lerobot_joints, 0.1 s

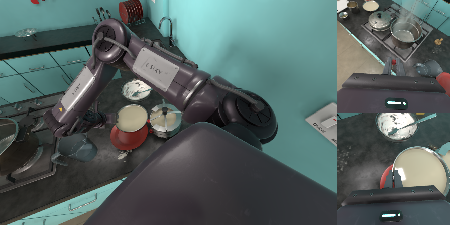R joints 101 4 -132 83 -81 -7 43, 541 -183 996, 26 -57 -78, -83 -54 12, 3. L joints 131 75 -113 128 -73 -18 -34, 519 304 1228, 68 6 -73, 10 -100 0, 11. Torso joints 850. Base. Head -53 55. Camera 101 -55 1550, 34 -47 -82, -80 -60 0
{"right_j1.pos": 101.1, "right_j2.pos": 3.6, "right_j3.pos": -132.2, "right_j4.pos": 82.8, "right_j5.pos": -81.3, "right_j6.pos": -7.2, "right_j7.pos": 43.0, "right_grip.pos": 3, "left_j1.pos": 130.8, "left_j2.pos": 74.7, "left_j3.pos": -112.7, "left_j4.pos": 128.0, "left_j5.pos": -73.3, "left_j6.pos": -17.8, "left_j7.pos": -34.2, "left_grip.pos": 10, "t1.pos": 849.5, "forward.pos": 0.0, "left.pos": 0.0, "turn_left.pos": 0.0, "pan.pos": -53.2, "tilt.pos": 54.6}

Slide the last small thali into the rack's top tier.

{"right_j1.pos": 103.2, "right_j2.pos": 5.4, "right_j3.pos": -133.7, "right_j4.pos": 88.0, "right_j5.pos": -80.7, "right_j6.pos": -6.8, "right_j7.pos": 45.3, "right_grip.pos": 0, "left_j1.pos": 131.0, "left_j2.pos": 74.7, "left_j3.pos": -112.6, "left_j4.pos": 128.0, "left_j5.pos": -73.5, "left_j6.pos": -17.7, "left_j7.pos": -34.2, "left_grip.pos": 0, "t1.pos": 848.7, "forward.pos": 0.0, "left.pos": 0.0, "turn_left.pos": 0.0, "pan.pos": -53.2, "tilt.pos": 54.6}
